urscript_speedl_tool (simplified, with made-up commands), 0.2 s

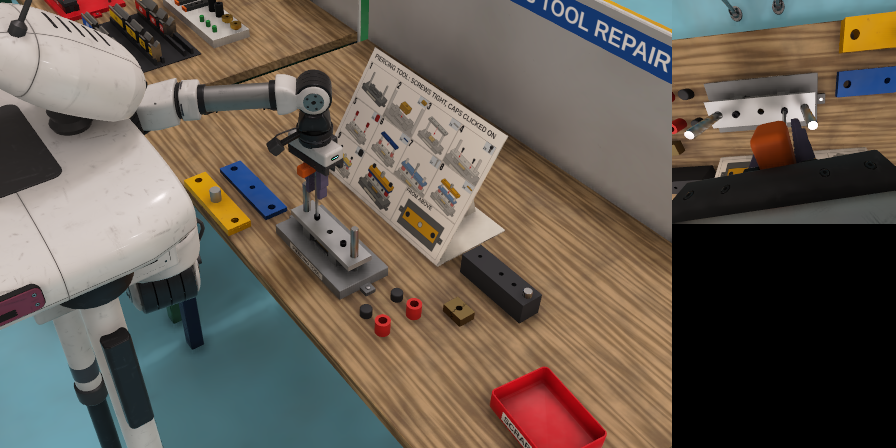R -46 997 1240, 0 100 -1, -67 1 74, 21. Base. Camera 1140, 0 66 75, 100 1 0

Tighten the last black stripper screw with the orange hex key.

speedl(in_tool([0.004, -0.002, 0.003, -0.04, 0.00, 2.09]), a=5)
rq_move(255)
set_base([0.000, 0.000, 0.00])
